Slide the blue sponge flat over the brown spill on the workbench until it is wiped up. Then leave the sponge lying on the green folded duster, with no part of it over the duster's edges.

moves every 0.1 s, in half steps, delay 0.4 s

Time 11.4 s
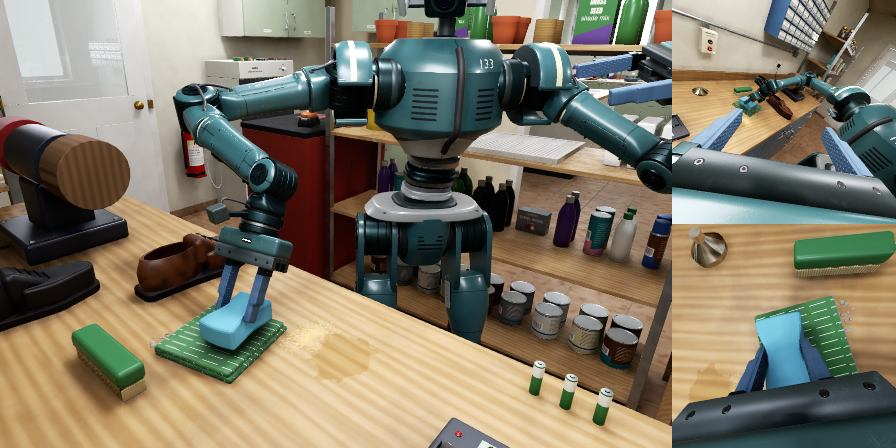C521 R463598398477586455411500546045e432531480 L591511418403520513508479597110e661553462

hold
R498504500
R498504500500500500527
hold
hold
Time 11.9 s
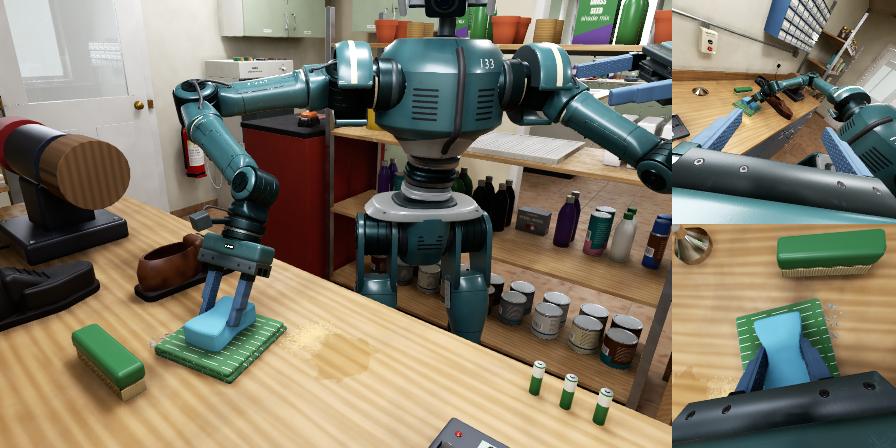C521 R457602400478586454410501544045e430529485 L591511418403520513508479597110e661553462

hold
hold
hold
R500496500500500500517
R503482505
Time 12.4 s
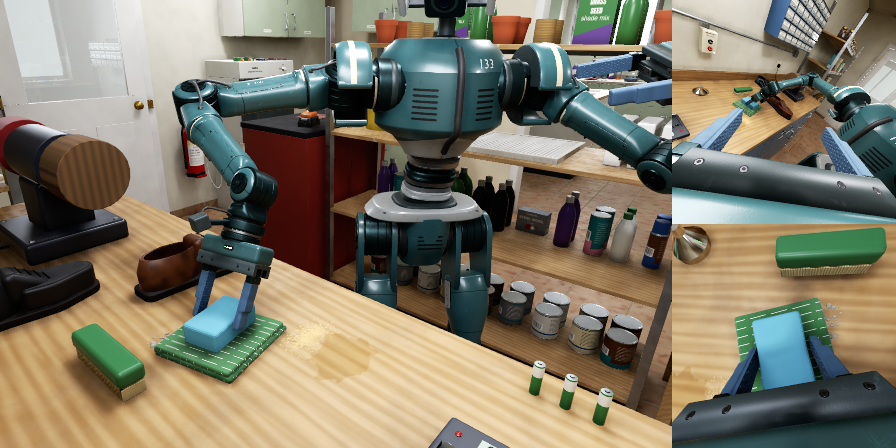C521 R457602400478586454410501544072e430529485 L591511418403520513508479597110e661554462

R507462511
R511440520
R513424528
R516418531
R517422533
